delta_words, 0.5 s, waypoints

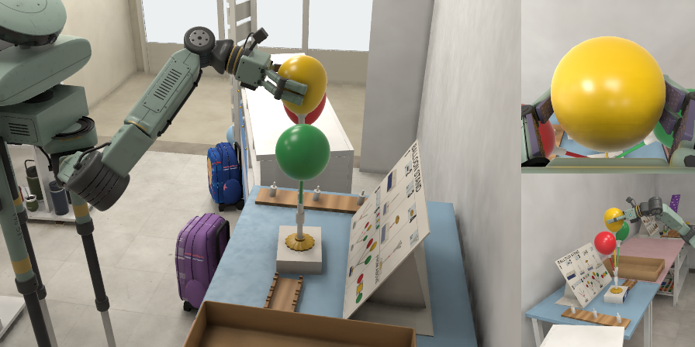R 90 415 1142, 93 30 -19, -20 -1 -98, 108. Base. Camera 877, -1 48 87, 100 2 0

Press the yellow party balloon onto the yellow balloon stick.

R right 2 down 1 near 1 tipleft 1 close 10 B500500500
